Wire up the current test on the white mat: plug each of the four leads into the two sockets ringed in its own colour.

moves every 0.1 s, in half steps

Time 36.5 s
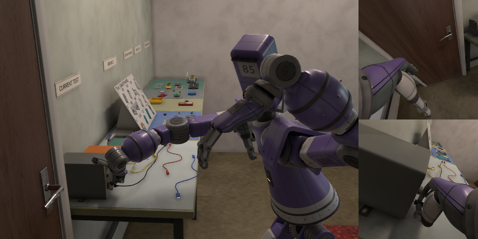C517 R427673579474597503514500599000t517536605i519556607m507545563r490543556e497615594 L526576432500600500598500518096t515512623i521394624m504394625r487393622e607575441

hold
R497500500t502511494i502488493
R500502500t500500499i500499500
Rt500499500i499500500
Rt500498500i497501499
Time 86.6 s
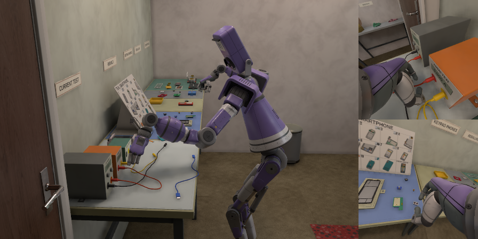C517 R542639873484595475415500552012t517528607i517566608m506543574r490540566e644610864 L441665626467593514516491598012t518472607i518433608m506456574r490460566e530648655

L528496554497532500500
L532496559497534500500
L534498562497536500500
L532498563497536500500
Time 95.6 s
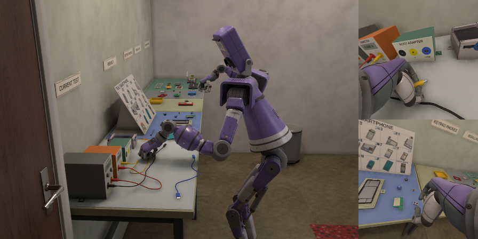C517 R542639873484595475415500552012t517528607i517566608m506543574r490540566e644610864 L454683680487595527591500542004t518468606i519442608m506457574r490460566e550666658

Lt499496500i499500500
Lt500499499i500502499
Lt500496498i501504498m500500498r500500498
Lt500494497i501508496m500500497r500500497
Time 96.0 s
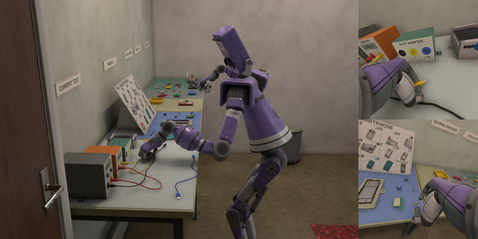C517 R542639873484595475415500552012t517528607i517566608m506543574r490540566e644610864 L454684680487595527591500542002t518467606i519443608m506457573r490460565e550666658

Li501507496m500500497r500500497
Lt500493497i501508496m500500497r500500497
Lm500500497r500500497
Lm500500497r500500497
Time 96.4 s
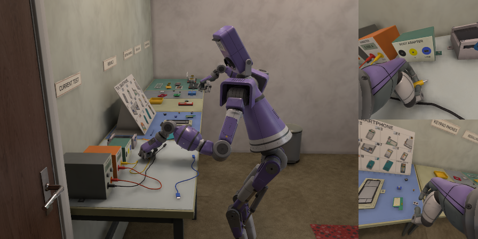C517 R542639873484595475415500552012t517528607i517566608m506543574r490540566e644610864 L454684680487595527591500542001t518466606i519444607m507456569r490460560e550666658

Lm500500497r500500497
L500496500
L500482500m500500497r500499498
L497468500500494500500t500495498i501507497m500500497r500499498
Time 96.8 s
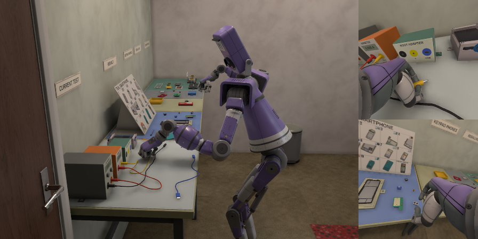C517 R542639873484595475415500552012t517528607i517566608m506543574r490540566e644610864 L454681680487595527590500543001t518466606i519444608m507456565r490459558e550665658

L496462498500484500500t500497499i501505498
L496464498500476500500t500498499i501504498m500499499r499498499
L496468498500468500500m500499500r500499500
L495470496500464500500m500499501r500500501
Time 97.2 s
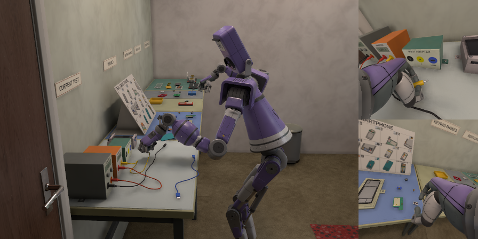C517 R542639873484595475415500552012t517528607i517566608m506543574r490540566e644610864 L453674679482595524580500560002t518466606i519443608m507456564r490457556e545665660

L493470497500464500500
L493472497500464500500
L493474497500464500500
L491478494499464498500
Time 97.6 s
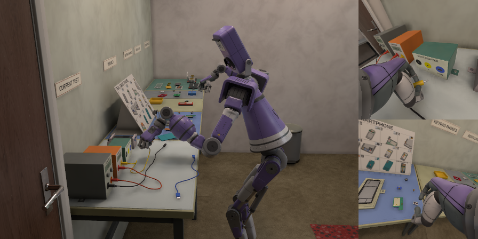C517 R542639873484595475415500552012t517528607i517566608m506543574r490540566e644610864 L451668678476595519562500578002t518466606i519443608m507455565r490458557e538664665

L486484490499464498500
L483492490500464500500
L480500489500464500500
L480508489498462501500e470490524
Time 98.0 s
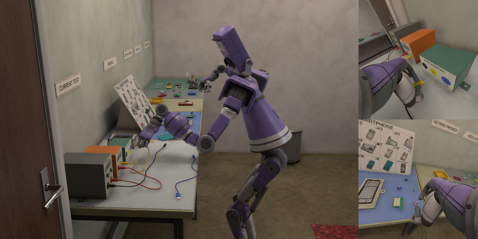C517 R542639873484595475415500552012t517528607i517566608m506543574r490540566e644610864 L448667676473595513542499591002t518466606i519443608m507455565r490458557e531662670

L483516490498462501500
L487522492500466500500
L489522495500470500500
L489518495500474500500
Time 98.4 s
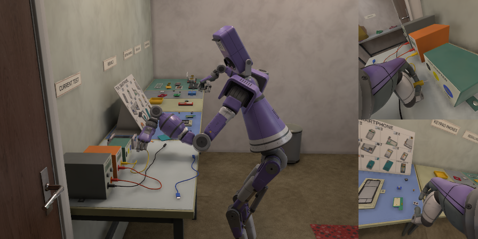C517 R542639873484595475415500552012t517528607i517566608m506543574r490540566e644610864 L445671674470595505515500599002t518466606i519443608m507455565r490458557e526661675

L493512497500482500500
L496506498500490500500
hold
hold
hold
